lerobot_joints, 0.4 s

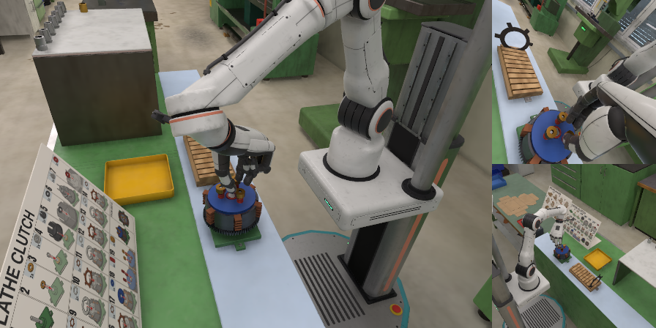R joints -23 20 97 -55 128 121, 455 105 991, -5 -4 -100, -80 -60 6, 22, tips 22 46 176, 33 89 178, 9 89 178, -14 57 87, -30 57 78. Torso joints 489. Base. Camera 642 704 1498, -26 -77 -59, -95 30 4
{"j1.pos": -22.7, "j2.pos": 20.4, "j3.pos": 96.8, "j4.pos": -55.2, "j5.pos": 128.3, "j6.pos": 121.3, "grip.pos": 16, "thumb_x.pos": 22.3, "thumb_y.pos": 46.3, "thumb_z.pos": 175.8, "index_x.pos": 33.3, "index_y.pos": 89.1, "index_z.pos": 178.1, "middle_x.pos": 8.6, "middle_y.pos": 89.3, "middle_z.pos": 177.7, "ring_x.pos": -13.6, "ring_y.pos": 57.4, "ring_z.pos": 86.8, "little_x.pos": -30.4, "little_y.pos": 56.6, "little_z.pos": 77.9, "t1.pos": 488.5, "forward.pos": 0.0, "left.pos": 0.0, "turn_left.pos": 0.0}

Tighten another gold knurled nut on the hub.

{"j1.pos": -32.0, "j2.pos": 4.0, "j3.pos": 118.7, "j4.pos": -65.9, "j5.pos": 100.3, "j6.pos": 103.4, "grip.pos": 19, "thumb_x.pos": 21.8, "thumb_y.pos": 43.3, "thumb_z.pos": 176.6, "index_x.pos": 33.3, "index_y.pos": 89.7, "index_z.pos": 178.1, "middle_x.pos": 8.5, "middle_y.pos": 89.5, "middle_z.pos": 177.7, "ring_x.pos": -14.6, "ring_y.pos": 57.5, "ring_z.pos": 90.9, "little_x.pos": -30.6, "little_y.pos": 56.6, "little_z.pos": 83.0, "t1.pos": 488.6, "forward.pos": 0.0, "left.pos": 0.1, "turn_left.pos": 0.0}
